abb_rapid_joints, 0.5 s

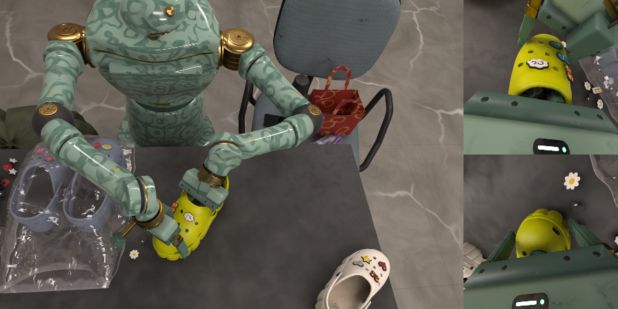R joints 128 2 -91 52 -109 92 63, 738 30 812, 20 25 -95, -60 -73 -32, 104. L joints 113 40 -74 108 90 -75 -129, 689 78 829, 55 -46 -70, -64 -77 0, 22. Torso joints 46. Camera 987 73 1698, -48 14 -87, 8 99 11
T_ROB_R: MoveAbsJ [127.7,2.2,-90.7,52.3,-108.9,92.1,62.7], vmax, fine, tool0;
T_ROB_R: g_MoveTo 104.5;
T_ROB_L: MoveAbsJ [113.0,39.9,-74.1,107.8,89.9,-74.5,-128.9], vmax, fine, tool0;
T_ROB_L: g_MoveTo 21.6;
Set_torso [46.1];

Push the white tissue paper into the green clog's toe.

T_ROB_R: MoveAbsJ [127.5,2.3,-90.6,52.7,-108.9,91.8,62.7], vmax, fine, tool0;
T_ROB_R: g_MoveTo 96.0;
T_ROB_L: MoveAbsJ [120.1,44.2,-75.9,111.7,105.4,-85.9,-125.7], vmax, fine, tool0;
T_ROB_L: g_MoveTo 32.0;
